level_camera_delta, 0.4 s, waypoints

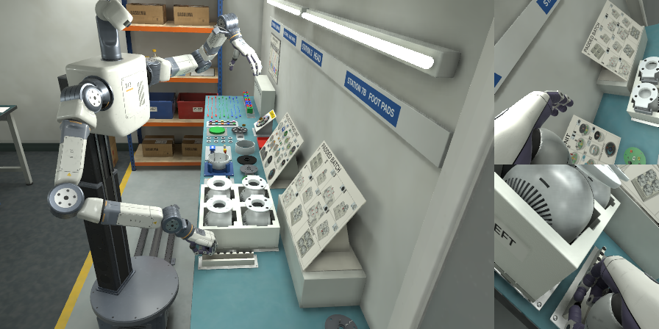R -119 902 984, 6 100 1, 96 -6 27, 0, tips 18 34 107, 19 56 108, 7 43 71, -10 41 63, -21 40 57. L -5 357 1564, 0 100 0, -81 0 59, 96, tips 15 21 118, 21 -114 119, 4 -115 121, -13 -115 117, -28 -113 96. Base. Camera 929, 2 47 88, 100 -4 0

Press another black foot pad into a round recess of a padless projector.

R500482500500501500499t500502499i500498499m500500499r500499501l500500500 L500500500t500500500i500499499m500499499r500501500l500500500 B500500500
